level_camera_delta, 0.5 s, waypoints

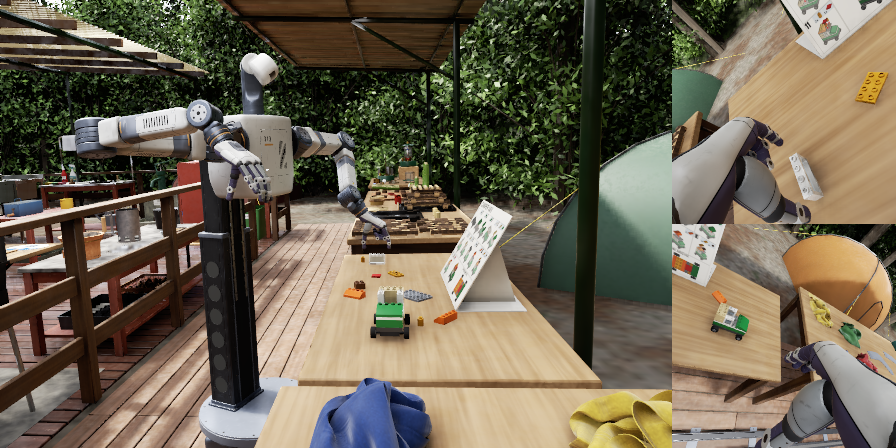R -217 112 1237, 0 100 0, 88 0 -47, 96, tips 15 -12 123, 21 106 124, 4 106 125, -13 107 122, -28 104 102. L 146 395 1985, 0 100 0, -99 0 13, 57, tips 15 2 124, 15 -95 125, 6 -43 74, -10 -40 66, -21 -39 60. Base. Camera 468, -1 15 99, 100 4 0

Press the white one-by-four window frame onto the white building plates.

R500500500 L499539498500500500482t500497500i500502500m500500500r500500500l500500500 B500500500
